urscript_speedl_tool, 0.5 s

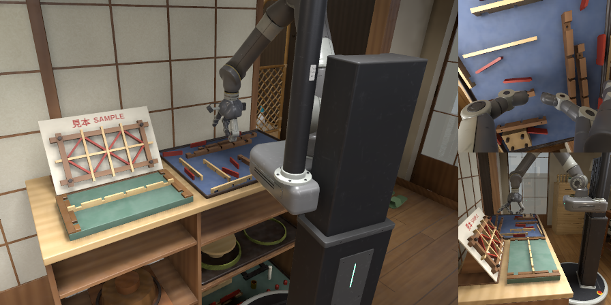R 14 514 1310, -2 100 7, -31 -7 95, 20, tips 0 -23 158, 30 125 157, 0 21 160, -30 125 156. Base. Camera 1432, 1 41 91, 100 -3 0

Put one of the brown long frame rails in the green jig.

speedl(in_tool([0.001, 0.205, 0.119, -0.19, 0.06, -0.47]), a=5)
rq_move(221)
set_thumb([0.000, 0.000, 0.000])
set_index([0.000, 0.000, 0.000])
set_middle([0.000, 0.000, 0.000])
set_ring([0.000, 0.000, 0.000])
set_base([0.000, 0.000, 0.000])
